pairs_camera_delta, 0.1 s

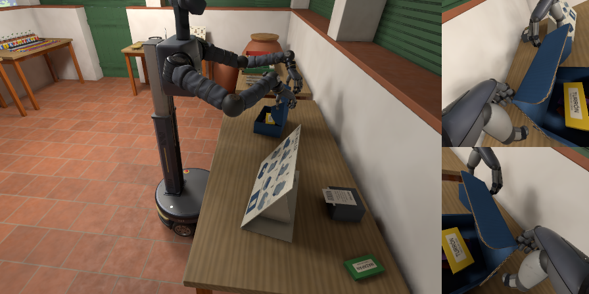R 348 -227 1321, 3 71 70, 94 -26 23, 54, tips 15 12 124, 21 81 126, 4 82 125, -13 82 121, -27 84 109. L 444 -359 1510, -10 88 46, -42 -45 78, 54, tips 15 -12 124, 21 -81 125, 4 -81 125, -12 -82 122, -27 -84 109. Base. Camera 780, 0 -82 -57

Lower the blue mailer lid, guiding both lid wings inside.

R: position x=+0 y=-5 z=+8 grip=+1 thumb thumb_x=+0 thumb_y=+0 thumb_z=+0 index index_x=+0 index_y=+0 index_z=+0 middle middle_x=+0 middle_y=+0 middle_z=+0 ring ring_x=+0 ring_y=+0 ring_z=+0 | L: position x=-7 y=+4 z=-5 thumb thumb_x=+0 thumb_y=+0 thumb_z=+0 index index_x=+0 index_y=+0 index_z=+0 middle middle_x=+0 middle_y=+0 middle_z=+0 ring ring_x=+0 ring_y=+0 ring_z=+0 little little_x=+0 little_y=-1 little_z=+0 | base forward=+0 left=+0 turn_left=+0.0
